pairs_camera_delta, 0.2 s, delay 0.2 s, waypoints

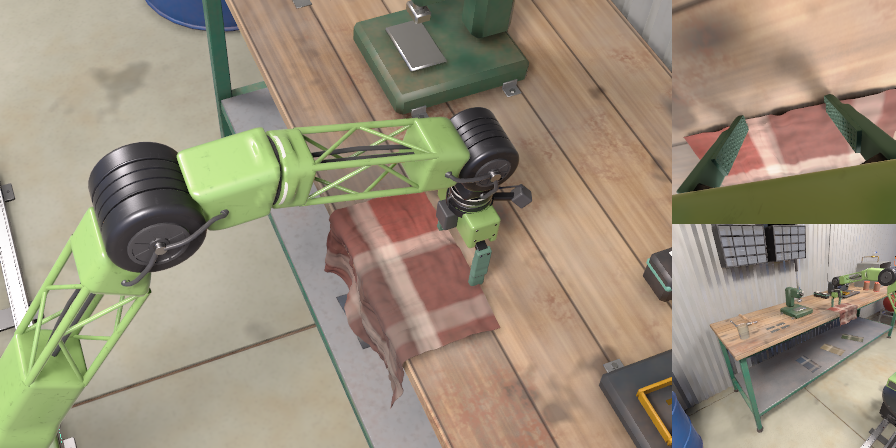R 196 42 1556, 0 60 80, 36 75 -56, 103. Base. Camera 2168, 0 -60 -80

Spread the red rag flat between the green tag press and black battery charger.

position x=+61 y=-23 z=+17 rotation rx=+0.1 ry=+0.1 rz=-0.1 grip=+1 | base forward=+0 left=+0 turn_left=+0.0
